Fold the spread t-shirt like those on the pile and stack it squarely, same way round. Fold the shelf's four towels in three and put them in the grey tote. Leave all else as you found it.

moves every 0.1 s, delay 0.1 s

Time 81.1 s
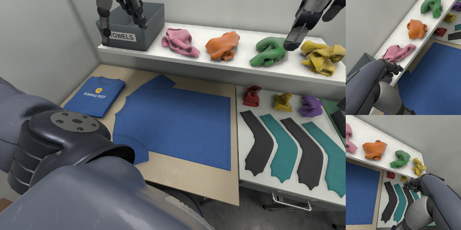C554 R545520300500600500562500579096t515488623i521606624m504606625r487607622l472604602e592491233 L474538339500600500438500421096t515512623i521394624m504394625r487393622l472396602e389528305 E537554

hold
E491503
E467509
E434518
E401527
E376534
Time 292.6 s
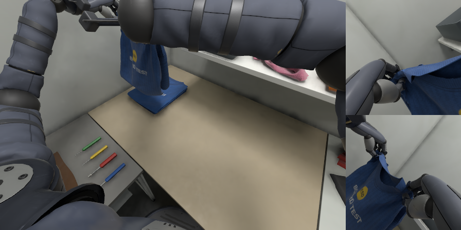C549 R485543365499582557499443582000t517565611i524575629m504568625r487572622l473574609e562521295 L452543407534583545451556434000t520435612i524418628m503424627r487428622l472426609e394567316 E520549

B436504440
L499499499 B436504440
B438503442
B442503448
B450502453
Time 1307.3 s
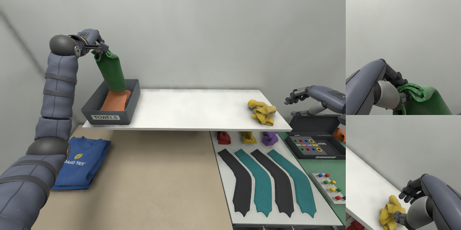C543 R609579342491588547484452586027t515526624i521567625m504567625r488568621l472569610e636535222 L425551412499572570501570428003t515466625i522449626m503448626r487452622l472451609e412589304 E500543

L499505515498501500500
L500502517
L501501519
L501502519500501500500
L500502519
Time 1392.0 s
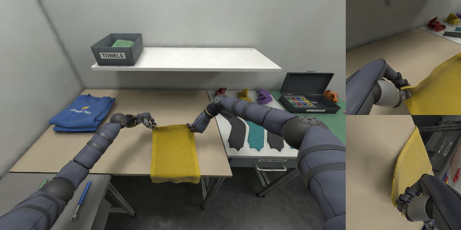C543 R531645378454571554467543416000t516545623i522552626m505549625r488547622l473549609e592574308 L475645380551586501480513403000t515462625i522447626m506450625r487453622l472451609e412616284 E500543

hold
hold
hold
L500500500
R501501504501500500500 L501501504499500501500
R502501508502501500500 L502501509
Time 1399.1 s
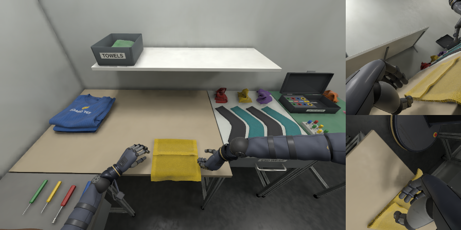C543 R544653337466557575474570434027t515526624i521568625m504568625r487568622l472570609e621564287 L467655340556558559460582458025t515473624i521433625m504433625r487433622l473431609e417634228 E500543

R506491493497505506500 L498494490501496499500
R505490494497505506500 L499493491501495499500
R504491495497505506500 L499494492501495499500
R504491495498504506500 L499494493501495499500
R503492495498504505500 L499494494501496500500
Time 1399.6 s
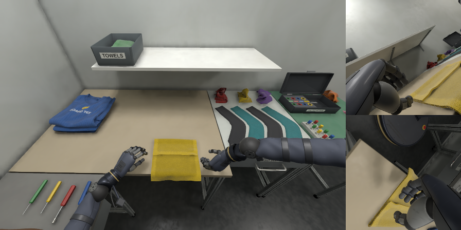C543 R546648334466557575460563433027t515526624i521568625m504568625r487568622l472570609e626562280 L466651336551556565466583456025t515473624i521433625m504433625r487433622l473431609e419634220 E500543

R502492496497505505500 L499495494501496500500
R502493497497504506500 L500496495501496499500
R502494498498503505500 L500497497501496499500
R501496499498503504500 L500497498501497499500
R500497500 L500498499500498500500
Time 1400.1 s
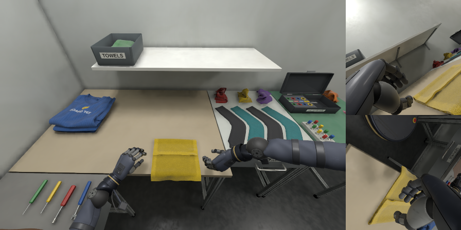C543 R548644332466557575450556434027t515526624i521568625m504568625r487568622l472570609e629562274 L465649334547554570470584455025t515473624i521433625m504433625r487433622l473431609e423634214 E500543

R500498501499501501500 L500499500500499500500
hold
R500500500
hold
Rt500497500i500503500m500503500r500504500l500504500 Lt500503500i500497500m500498500r500497499l500497500
R500500499499502500500t500489500i500510500m500511500r500511500l501510500 L500499500499500500500t500511500i500489500m500489500r500490500l500489500
R499499498497504500500 L500498500498500501500t500511500i500489500r500489500l500489500
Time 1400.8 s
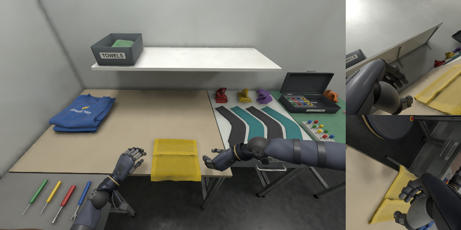C543 R548644332466558574448554434028t515526624i521568625m504568625r487568622l472571609e630562274 L465649333546554570470584455026t515474624i521433626m504433625r487433622l473430609e424634213 E500543

R499498498494506501500l500507500 L500498499497501502500r500491500
R499498498492509501500e498496504 L500497499496501503500
R498497497490511501500 L501496499494501504500
R497497496488513502500 L501496498493501505500
R497497496487514502500 L502496498494502505500
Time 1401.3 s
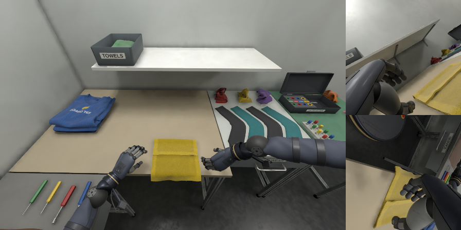C543 R547643331475566571438545436048t515515624i521578625m504579625r487579622l472581609e629561275 L465648333544561566466579449047t515484624i521422626m504422625r487421622l473419610e413630215 E500543

R498497497487514502500 L502496497494502504500
R498498497487513502500 L506494498494502504500
R499498497487513502500e497494507 L503496497493502505500
R498498497487514501500 L498499496493501505500
R498499497487514501500 L498501495493500505500
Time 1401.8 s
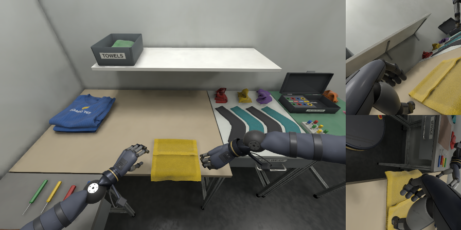C543 R547643329487580559423529444048t515515624i521578625m504579625r487579622l472581609e628559278 L468646332541570558459571443048t515485624i521422626m504422625r487421622l473419609e382611236 E500543

R498499496487513502500 L500500495493501505500
R499499496487513502500 L501499495493502505500
R499499497487514502500 L502499496493501505500
R498499498488514502500 L502499496493501505500
R498499497491514503500 L502499495494499504500
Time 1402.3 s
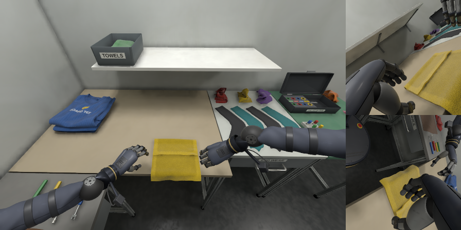C543 R546642326498593537408514463048t515515624i521578625m504579625r487579622l472581609e626558280 L467646329534582546451557434048t515485624i521422626m504422625r487421622l473419609e374597250 E500543

R498500496495515505500 L503500493496496502500
R499500495500516506500 L504500492498494501500
R499500495503517507500 L505501491499493501500
R499501496504517507500 L506501491499492501500
R498502495503517508500 L506502491499491500500
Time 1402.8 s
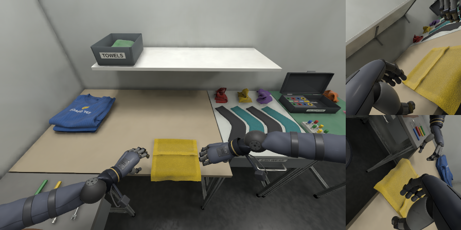C543 R545642324499595531401502490048t515515624i521578625m504579625r487579622l472581609e629558276 L468646325527586543454550427048t515485624i521422626m504422625r487421622l473419609e374595253 E500543

R497501495503517508500 L506502491499491500500
R497502494503517508500 L506503491499492501500
R498502495504517507500 L506503491499492501500
R498503496504517507500 L505503492500492501500
R497503496504517508500 L505504492501493500500
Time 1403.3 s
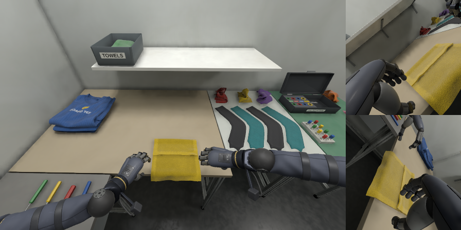C543 R544643321497593537402489518048t515515624i521578625m504579625r487579622l472581609e633568266 L471647320520587544465549420048t515485624i521422626m504422625r487421622l473419609e378603251 E500543

R497503496504517508500 L505504493504495499500
R497503496504517507500 L504505493506496498500
R497503495504517507500 L503505493507497498500
R496504495504517508500 L503506493508497498500
R496504495503518508500 L503507493508498498500
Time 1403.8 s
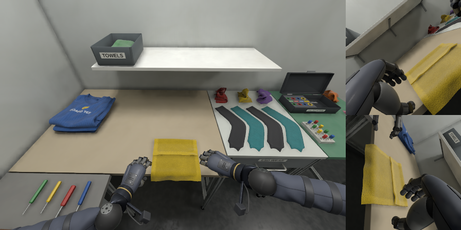C543 R543644320497590544415475546048t515515624i521578625m504579625r487579622l472581609e633581256 L473650317516584552475554420048t515485624i521422626m504422625r487421622l473419609e383610246 E500543

R495504495503518507500 L503508493508498498500
R495504495504517507500e491523494 L503508493508498498500
R496505494505515508500e491522493 L503509494508497498500
R496506493506514509500 L503509494507497498500
R496508492508512510500 L503510494507498498500
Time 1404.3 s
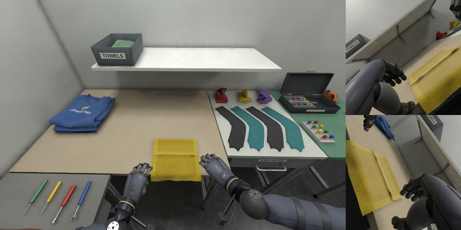C543 R540647317500586552441458569048t515515624i521578625m504579625r487579622l472581609e629594251 L475654313516574565481568429048t515485624i521422626m504422625r487421622l473419609e387615240 E500543

R496509491510510512500 L503510495508498498500
R496511490511509513500 L503511496508498498500
R495514490511509513500 L504512496508497498500
R495516490511509513500 L503513497508497498500
R495518490511508512500 L503513498508498498500
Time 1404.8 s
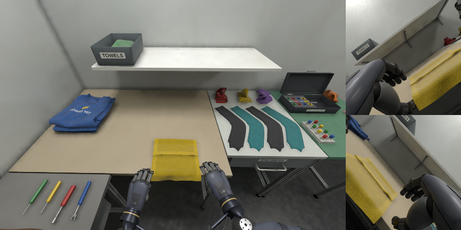C543 R538652312493574566467436569048t515515624i521578625m504579625r487579622l472581609e623606241 L476659311516563576487578439048t515485624i521422626m504422625r487421622l473419609e392621237 E500543

R494521492511508512500e478524491 L503515498508499499500
R493523494511508513500 L504518498508499499500
R493526496512506510500 L504519499507500499500
R493529497513503505500 L503518500506500499500
R494526499511501502500 L502514500505500499500
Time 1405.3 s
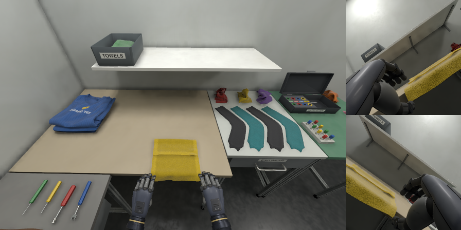C543 R535662309489558580491419558048t515515624i521578625m504579625r487579622l472581609e611620236 L478666310515551584490586450048t515485624i521422626m504422625r487421622l473419609e400626236 E500543

R496520500507501501500 L501510500503500499500
R498511500504500500500 L501506500
hold
L500500500500500500500
R500500500
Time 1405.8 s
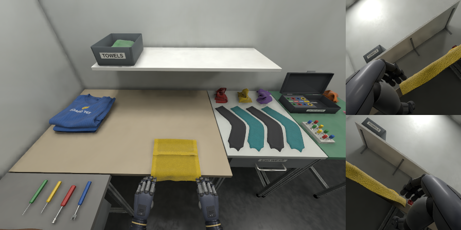C543 R532671309489545589495411545048t515515624i521578625m504579625r487579622l472581609e602626236 L479672310516546587492589455048t515485624i521422626m504422625r487421622l473419609e404629237 E500543

hold
hold
R500499506 L500499505
R499498512 L501499511
R499497516 L502498516
R499497517 L502498517e503501511
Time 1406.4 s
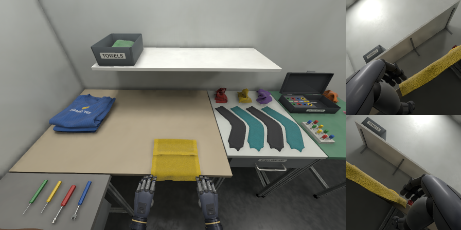C543 R532671311489545589494411545048t515515624i521578625m504579625r487579622l472581609e602626238 L479672313516546588492589455048t515485624i521422626m504422625r487421622l473419609e405629238 E500543

R499496515 L501497515e502500511
R498495513 L501497511e501500507
R499494508 L501495507
R500494504 L500493504
R500496501 L500495501
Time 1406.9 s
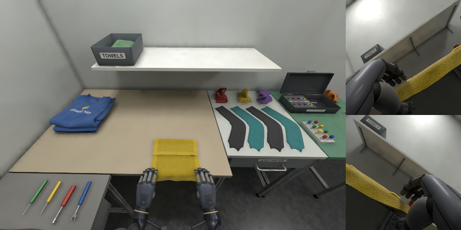C543 R532669318489545588494411545048t515515624i521578625m504579625r487579622l472581609e602626241 L480670319516546587492589455048t515485624i521422626m504422625r487421622l473419609e405629242 E500543

L500498500
hold
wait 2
R500500499t500506500i500495500m500495500r500495500l500495500 L500500499t500494500i500505500m500505500r500505500l500504500
R500500498 L500500498
R500500498m500495500r500495500l500495500 L500499497i500505500m500505500r500505500
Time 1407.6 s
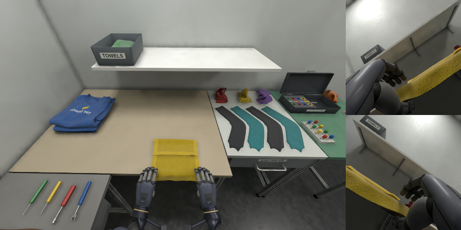C543 R532668319489545588494411545047t515516624i521577625m504578625r487578622l472580609e602626241 L480669320516546587492589455046t515484624i521423626m504423625r487422622l473420609e405629242 E500543

R500500498t500504500i500496500m500495500r500494500l500495500 Lt500496500i500506500m500505500r500505500l500504500
R500500497t500503500i500496500m500495500r500494500l500495500 L500499498t500496500i500505500m500505500r500505500l500504500
Rt500503500m500495500r500494500l500495500 L500499498i500506500m500505500r500505500
R501500498t500503500i500496500m500495500r500494500l500495500 L499499497t500496500i500506500m500505500r500505500l500504500
R501500498t500504500i500496500m500495500r500494500l500495500 Lt500496500i500506500m500505500r500505500l500504500
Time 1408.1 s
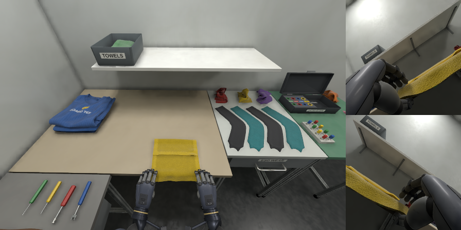C543 R532668318489545588494411545031t515523624i521570625m504569625r487568622l472571609e602626240 L480668319516546587492589455029t515476624i521432626m504432625r487431622l473427609e404629241 E500543

R500500497t500504500m500495500r500494500l500495500 L500500498t500496500i500506500m500505500r500505500l500504500
Rt500504500i500496500m500495500r500494500l500495500 L500499498t500496500i500506500m500505500r500505500l500505500
R500500498t500504500i500496500m500495500r500494500l500495500 L500499497t500496500i500506500m500505500r500505500l500505500
R501500498t500504500i500496500m500495500r500494500l500495500 Lt500495500i500506500m500505500r500505500l500506500
R501500497t500504500i500496500m500495500r500494500l501495500 L500500498t499495500i500506500m500505500r500505500l500506500
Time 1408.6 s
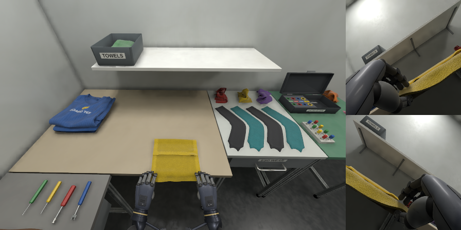C543 R532668316489545588494411545020t515528624i521564625m504562625r487560622l472564609e603626240 L479668318516546587492589455016t516471624i521441626m504439625r487438622l472433610e404628241 E500543

R500500498t500504500i500496500m500495500r500494500l501495500 L500499498t499495500i500507500m500505500r500505500l500506500
Rt500504500i500496500m500495500r500494500l500495500 Lt500495500i500507499m500505500r500505500l500506500
Rt499505500i500496500m500495500r500494499l500495500 Lt500495500i500508498m500505500r500505500l500506500
Rt499505500i500496500m500494500r500494499l500495500 Lt500495500m500505500r500506500l500506500
Rt500505500i500496500m500494499l500495500 Lt500494500m500506500r500506500l500506500
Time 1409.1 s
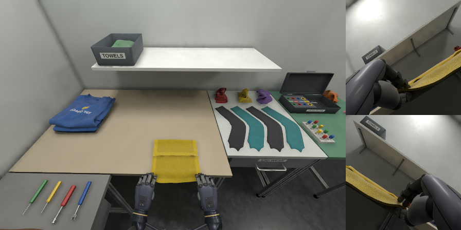C543 R532668316489545589494411545007t515535624i521558625m504555626r487550622l472556609e603626239 L480668317516546587492589455002t515465625i521449626m504446626r487446622l472443610e404628240 E500543

Rt500505500i500495500m500493499r500498500l500495500 Lt500492499m500506499r500506500l500506500
Rt500505500i500495500m500498499l500496500 L500501500t501490497i499506498m500503498l500505500
Rt500506500i500495500 Lt502476491i498514495m501507496
Rt500507499i500494499 Lt504464483i497521491m501510495
Rt500506499i500493498 Lt505461480i497523489m501511494
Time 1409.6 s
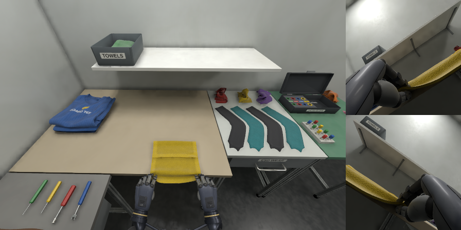C543 R532668316489545588494411545000t515538625i521554626m504552626r487547621l472550609e603626239 L479668317516546587492589455000t515463625i521449626m504450625r487452622l472450610e404628240 E500543

Rt501516494i499490496m500495498
Rt502529487i498484493m500492496
Rt504539480i497479490m501489495 Lm503509495
hold
Rt504537480 L500500501
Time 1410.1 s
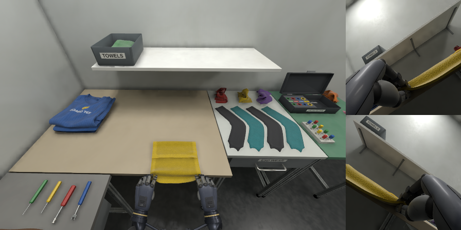C543 R532668316489545588494411545000t516541625i522553626m504550625r487547621l472549609e603626239 L480668317516546587492589455000t515461625i522449626m503452625r487453622l472451610e404628240 E500543

R500500500 Lt505463481
Ri496479490
hold
hold
Rt504535481m500491495
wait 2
Le505503487
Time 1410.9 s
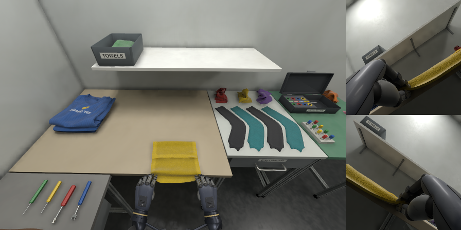C543 R532668316489545588494411545000t515542625i521553626m504550625r487547621l472549609e603626239 L479668317516546587492589455000t515461625i522449626m505451625r487453622l472451610e404628240 E500543

Ri498478490 Le509506473
Le513507468
L500499500e515506469
Le517505470
Le519504471
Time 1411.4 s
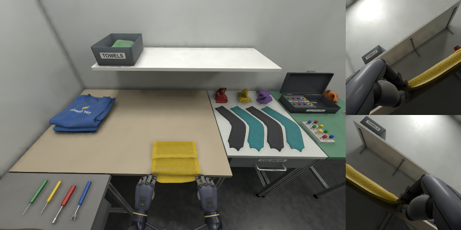C543 R532668316489545588494411545000t515542625i521554626m504549625r487547621l472549609e603626239 L480668317516546587492589455000t515461625i522449626m505451625r487453622l472451610e408631228 E500543

L500500500e521503473
Le523503475
Le524503476
Le525502478
Le525501481
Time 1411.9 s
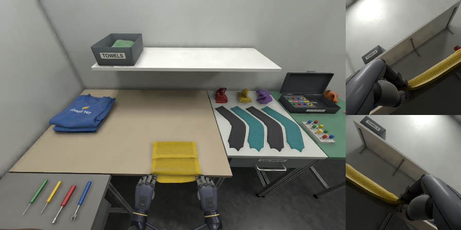C543 R532668316489545588494411545000t515542625i521554626m504549625r487547621l472549609e603626239 L479668317516546587492589455000t515461625i522449626m505451625r487453622l472451610e419632213 E500543

Le526500483
Le526500485
Le526499487
Le525499488
Le525499490
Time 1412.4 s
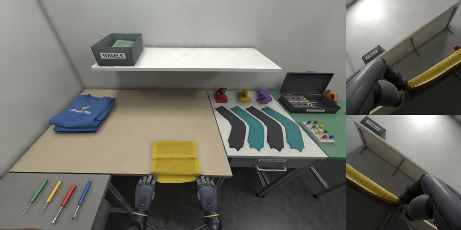C543 R532668316489545588494411545000t515542625i521554626m504549625r487547621l472549609e603626239 L479668317516546587492589455000t515461625i522449626m505451625r487453622l472451610e433632203 E500543

Le525498492
R500499501 L500499501e523497493
R500494501498501500500 L500494501498500500500e514497493
R500487502496501500500 L500486502496500501500
R500479503493500499500 L499478504493500501500
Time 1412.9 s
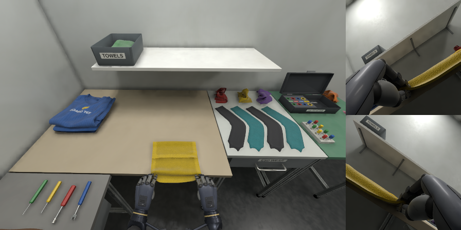C543 R532667316489546588495411546000t515542625i521554626m504549625r487547621l472549609e603625239 L479667317516547587492588454000t515461625i522449626m505451625r487453622l472451610e444631198 E500543

R500473506490499498500e518486503 L499474506491500502500
R500471510488498498500e519484507 L499472510489502502500
R500473514487497498500 L500474513488503503500
R500477517487496498500 L499478516487503503500
R500481519487496498500 L499482518487503503500
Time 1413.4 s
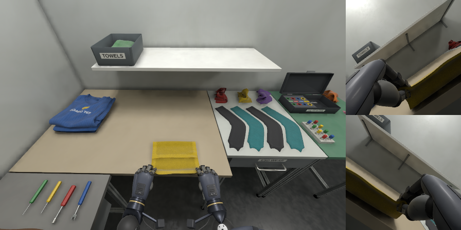C543 R532656319489560579492420560000t515542625i521554626m504549625r487547621l472549609e612619241 L479656320516560578488580441000t515461625i522449626m505451625r487453622l472451610e446629195 E500543

R500485519487497498500 L499485519487503503500
R500488520487497498500 L499488519487503503500e501513527
R499490520487497497500 L500491519487503503500e496514533
R499493521487498497500 L500493520486503503500e491513538
R500496521486498497500 L499496521486502504500e488512543
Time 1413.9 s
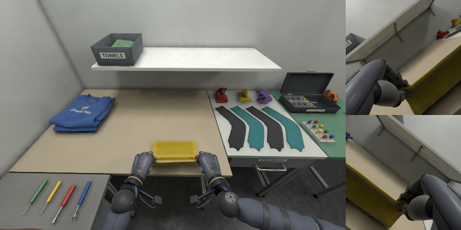C543 R532647329488578561485438577000t515542624i521554626m504550625r487547621l472549609e616613251 L479648329516578561480563425000t515461625i522449626m505451625r487453622l472451610e447635207 E500543

R500499521486498497500 L499499521487501504500e487510545
R500501521486499497500 L500501521487501504500e486507547
R499502522487499497500 L500501521486501504500e485504549
R499502522487499497500 L499502521486501504500e484500550
R499504522486499497500 L500503522487501504500e485497550
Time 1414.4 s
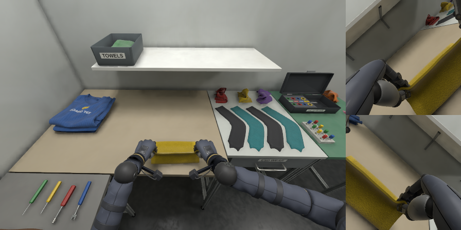C543 R532647341491592537479462590000t515543624i521554627m504550625r487547621l472549609e615607266 L479647341511592537473538412000t515461625i522449626m505451625r487453622l472451610e440639232 E500543

R499508523486500497500 L499507523487500504500e486494549
R500512524487500496500 L499511523487500504500e486491547
R500515524487500496500 L500515523487500503500e485487546
R499518523487500497500 L499518523487500503500e484484544
R499520520488500497500 L498519520488500504500e489484537
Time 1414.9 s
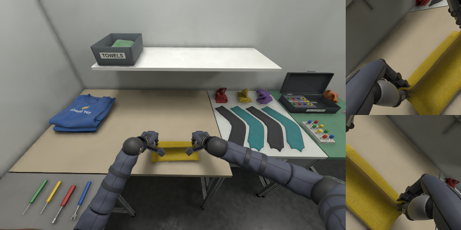C543 R532652352497599513476487596000t515543624i521555627m504550625r487547621l472549609e608603280 L479652352504599513471513405000t515461625i522449626m505451625r487453622l472451610e433635258 E500543

R500519516490500497500 L499518516490500503500e498488528
R501514511492500498500 L500515511493500502500e500492519
R501509507495500499500 L500510506495500501500e499494512
R501505503 L500505502e499497506
hold
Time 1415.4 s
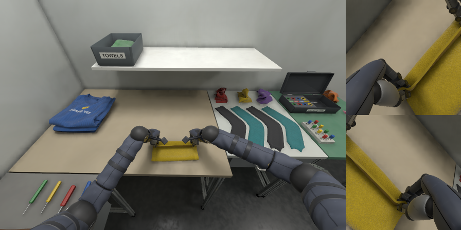C543 R531660359500600495476505597000t515544624i521555627m504550625r487547621l472549609e600602288 L478660359499600495471495404000t515460625i522449626m505451625r487453622l472451610e430629272 E500543

R501501499
hold
Rt504532482r500501500 Lt505464482i497522490
Rt503520490i499486494m501498497r500506501l499505501 Lt503476489i498512494m500502497r500494500l499495500
Rt501498498i500502498m500509500r499514501l499512501 Lt501498497i499495499m499489500r500487500l499488500
Rt500484501i500511499m500511500r500517501l499520501 Lt500512500i499485500m499482501r500483501l500482500
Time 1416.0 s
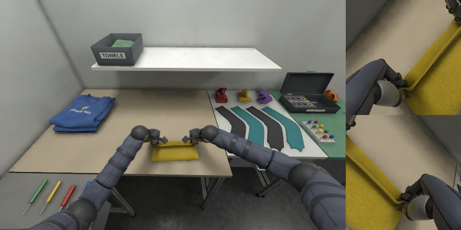C543 R531661360500600495476505597000t515544624i521555627m504551625r487548622l472550609e600602288 L478661360499600495471495404000t515460625i522449626m505451625r487452622l472450610e430629273 E500543

Rt500481501i499513499m500514501r501512500l500515500 Lt500516500i499485499m500484500r501489500l501484500
Rt499480502i499511499m500514501r501508499l501507499 Lt500517501i499486499r500491500l501491499
Rt499492500i500505499m500508500r500505499l501503499 Lt500507500i500495499r500495499l501496499
Rt500499500i501500500m500503500l501502499 Lt500501500i500499500
R500500501t500502500i500499500m500499500 L500500501m500501500l500499500
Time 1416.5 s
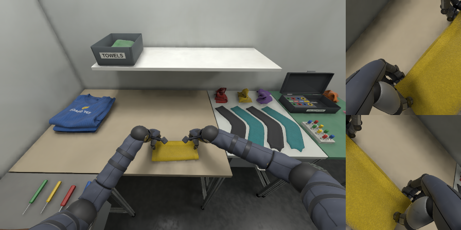C543 R531661360501600495476505597030t515524624i521569625m504569625r488567621l472568610e600602288 L478661360499600495471495405029t515475624i521431625m504432625r487433622l473431609e430629273 E500543

R500500504 L500500505m500501500
R500500510i500499500 L500499511i500501500
R500499518 L500499518e499490517
R500497525 L500498525e496485524
R501494528 L499495529e501483526
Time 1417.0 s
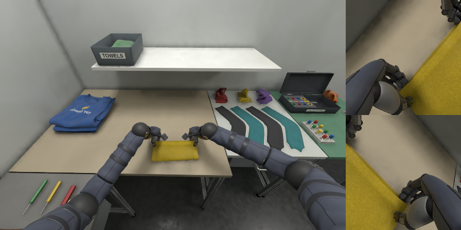C543 R532661366501600495476505597026t515526625i521567625m504567625r487568621l472570609e598602290 L478660366499600495471495405026t515474624i521432625m504433625r487432621l473430609e430627277 E500543

R503491526501500500500 L500491528500502500500e502482525
R509486515504499501500 L503488519502506500500e498485518
R515484503506498501500 L503487511503509500500e495490511
R520482498507497502500 L505486505503511499500e496494507
R523481497507497502500 L506486503502512498500
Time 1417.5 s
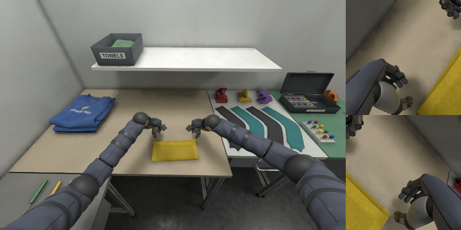C543 R536654374500600501474499597026t515526625i521567625m504567625r487568621l472570609e598599293 L480655376498600497461497408026t515474624i521433625m504433625r487432621l473430609e430619288 E500543

R523482498507497502500 L505488502502512499500
R521484497507497503500 L505491501501512499500
R520485492507497503500 L506492499501512500500
R519485487507496502500 L506492497500511500500
R518485482507496502500 L506493495500511500500
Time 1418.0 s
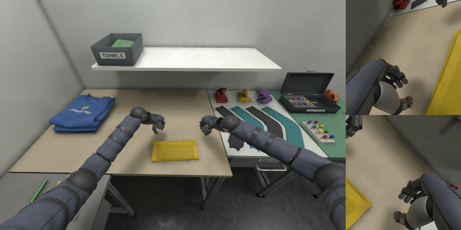C543 R548645372495599515469484594026t515526625i521567625m504567625r487568621l472570609e611595284 L483650377500600500441500419026t515474624i521433625m504433625r487432621l473430609e428616291 E500543

R518486477507496503500 L507493495500512500500
R518486473507497503500 L507494493500512500500
R517487470506497503500 L507495492500511499500
R515489470505497503500 L507496491500510499500
R513490473505497502500 L506497491500509500500
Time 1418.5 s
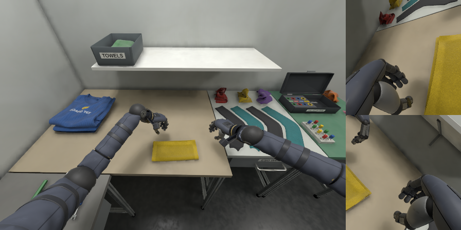C543 R557637358489596527464471589026t515526625i521567625m504567625r487568621l472570609e625590268 L486646374500600501426501433026t515474624i521433625m504433625r487432621l473430609e427614292 E500543

R510493480504498501500 L504499493499507500500
R506496487502499501500 L503499496499504500500
R502499494 L501500498500502500500
R501500498 L500500500
hold
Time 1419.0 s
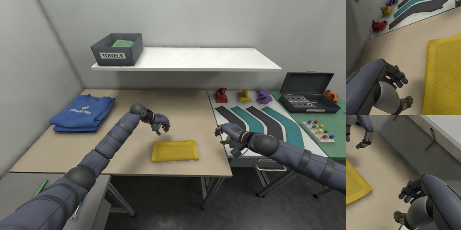C543 R560635351486594531462466586026t515526625i521567625m504567625r487568621l472570609e632585258 L488646371500600500420500440026t515474624i521433625m504433625r487432621l473430609e427614293 E500543

R500500500
Lt500506500i500494500m500494500r500494500l500494500
R500500500 L501500499500501500500t500514500i500486500m500485500r500485500l500489500
R500500499 L502500497500503500500t500522500i500478500m500478500r500478500l499479499
R501499497501500500500 L504500495500505500500t500524500i500476500m500481501r500481501l500477497
R502499496 L505501494500506500500m500483500r500484500
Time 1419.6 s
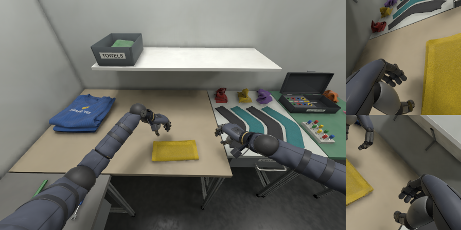C543 R560635350486594531462466586026t515526625i521567625m504567625r487568621l472570609e632584257 L489646370500600500419500442051t515486624i521420625m504420625r487419622l472419609e427614293 E500543

R502499495 L506502493500508500500
R502498494 L506503492500509500500r500495499
R502498493501499501500 L506503491500509500500
R503498493 L507504491500509499500
R503498492 L507505491500509499500
